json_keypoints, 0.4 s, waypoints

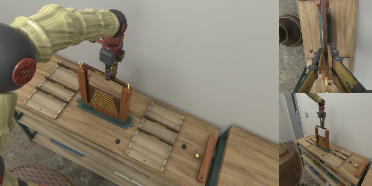R 582 4 344, 0 5 -100, 100 1 0, 10. Base. Camera 72 -278 1103, 54 15 -83, 42 -90 12
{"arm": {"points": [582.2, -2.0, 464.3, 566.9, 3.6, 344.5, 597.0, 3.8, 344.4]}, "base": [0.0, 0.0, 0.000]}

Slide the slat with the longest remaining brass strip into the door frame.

{"arm": {"points": [583.2, -1.9, 456.1, 572.9, 3.9, 336.3, 592.9, 4.1, 336.2]}, "base": [0.0, -0.1, 0.000]}
